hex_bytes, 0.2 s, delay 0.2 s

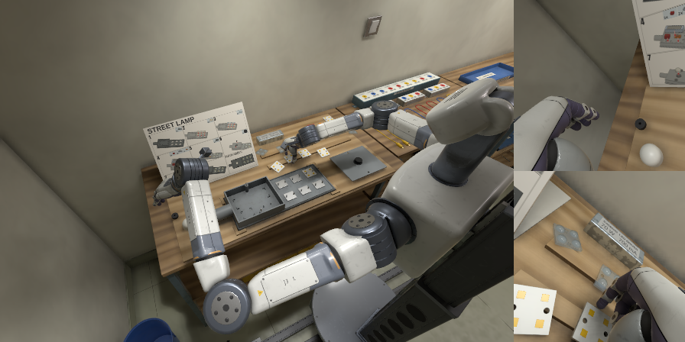R 126 820 867, 0 100 0, -42 0 91, 31, tips 15 15 124, 15 78 125, 7 43 74, -10 40 66, -21 39 59. L -277 653 491, 0 100 0, 94 0 -35, 96, tips 15 12 123, 21 -106 124, 4 -106 125, -13 -107 122, -28 -104 102. Base. Camera 854, -3 72 69, 100 4 0

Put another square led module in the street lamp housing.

800800800800800800C167FE8457FF8007C3800800800800800800800800800800800800800800800800000800800800800800800800800800800800800800800800800800800
